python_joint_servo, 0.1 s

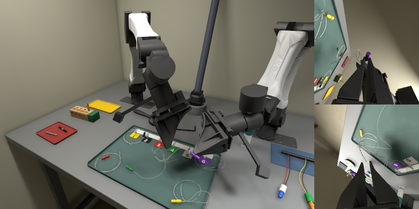R joints 44 21 87 37 74 -85, 421 54 118, 20 57 -79, -66 -52 -54, 13. L joints 19 -8 160 -51 64 -83, 416 138 122, 68 -71 -17, 27 3 96, 7. Camera 751 217 422, -77 -44 -46, -49 87 -1
right.servo_j([0.768, 0.372, 1.524, 0.647, 1.295, -1.487])
right.gripper.move(0.013)
left.servo_j([0.335, -0.147, 2.800, -0.890, 1.111, -1.443])
left.gripper.move(0.007)

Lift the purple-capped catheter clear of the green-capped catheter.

right.servo_j([0.768, 0.376, 1.518, 0.647, 1.295, -1.487])
left.gripper.move(0.003)
